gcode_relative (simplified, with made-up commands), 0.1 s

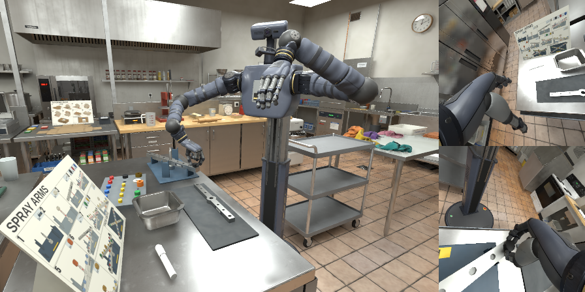R 415 -222 986, 0 -1 -100, -50 86 -1, 20, tips 14 29 124, 24 64 125, 6 65 124, -10 40 61, -21 40 55. L 563 236 1327, 0 0 -100, -100 0 0, 96, tips 15 12 123, 21 -106 124, 4 -106 125, -13 -107 122, -28 -104 102. Base. Camera 1281 565 1392, -78 -57 -26, -59 81 1

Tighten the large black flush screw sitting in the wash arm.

T1 G91 G1 X0.0 Y0.0 Z0.0 A-0.1 B0.0 C-10.5 S5.5
T1 M100 (thumb) 1.0 3.1 -1.1
T1 M100 (index) -0.7 -2.3 -0.2
T1 M100 (middle) -0.9 -2.1 -1.1
T1 M100 (little) -0.3 0.2 -1.5
